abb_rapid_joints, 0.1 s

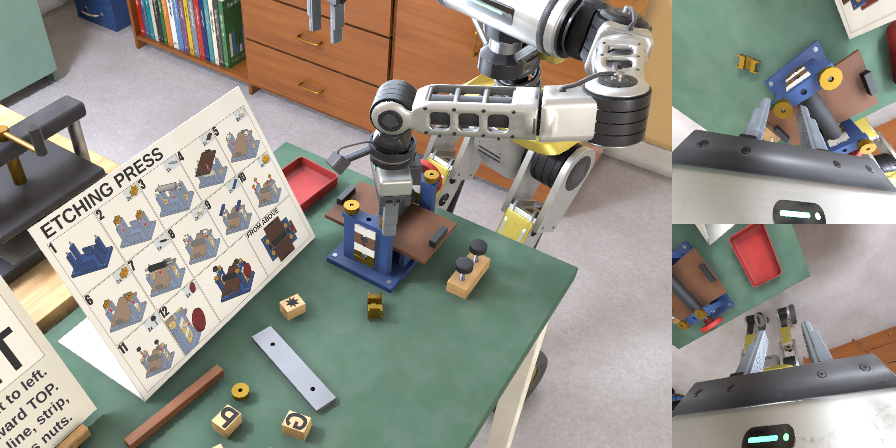R joints 131 49 -102 118 -57 95 -112, 335 -175 1122, 0 0 -100, -1 -100 0, 48. L joints 103 33 -104 91 -79 83 -160, 481 144 974, 0 -1 -100, -59 -81 0, 38. Torso joints 407. Base. Camera 1111 743 1761, -48 -55 -68, -75 66 0
T_ROB_R: MoveAbsJ [131.3,49.0,-102.4,118.1,-57.3,94.5,-112.1], vmax, fine, tool0;
T_ROB_R: g_MoveTo 48.1;
T_ROB_L: MoveAbsJ [102.8,33.5,-104.1,91.1,-79.2,82.8,-160.4], vmax, fine, tool0;
T_ROB_L: g_MoveTo 38.0;
Set_torso [407.4];
Set_base [0.0,0.0,0.0];

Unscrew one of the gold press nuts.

T_ROB_L: MoveAbsJ [102.4,33.6,-104.3,91.4,-79.7,82.2,-160.0], vmax, fine, tool0;
Set_base [0.1,0.0,0.0];
